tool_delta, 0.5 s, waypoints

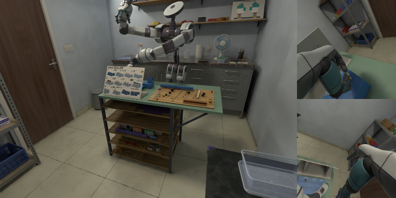R -244 -100 1715, 0 100 0, -63 0 -78, 119, tips 21 -14 152, 30 130 154, 6 130 155. L -290 487 1685, -10 98 -18, 78 19 60, 2, tips 24 -40 134, 27 -70 136, 9 -55 84. Base. Camera 1395, -2 41 91, 100 4 0

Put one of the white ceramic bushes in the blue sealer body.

R499500501500500500500t500500500 L501502512500500500498t500497499i501504498m500500500 B500500500
